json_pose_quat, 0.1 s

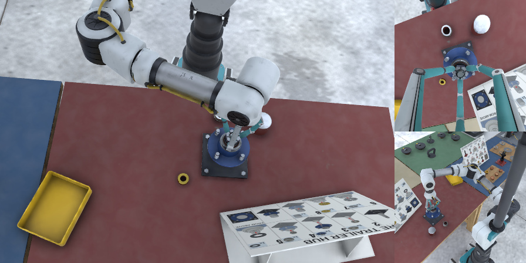R 492 142 153, 0 0 -100, 62 79 0, 33, tips 0 -22 198, 20 11 199, -20 11 199. Base. Camera 942 42 1116, -42 0 -91, -19 98 9
{"arm": {"position": [0.492, 0.142, 0.153], "rotation": [0.000, 0.328, 0.945, 0.000], "gripper": 0.033, "thumb": [0.000, -0.022, 0.198], "index": [0.020, 0.011, 0.199], "middle": [-0.020, 0.011, 0.199]}, "base": [0.000, 0.000, 0.000]}

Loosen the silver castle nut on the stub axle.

{"arm": {"position": [0.493, 0.141, 0.153], "rotation": [0.001, 0.288, 0.958, -0.003], "gripper": 0.034, "thumb": [0.000, -0.023, 0.198], "index": [0.020, 0.012, 0.199], "middle": [-0.021, 0.012, 0.198]}}
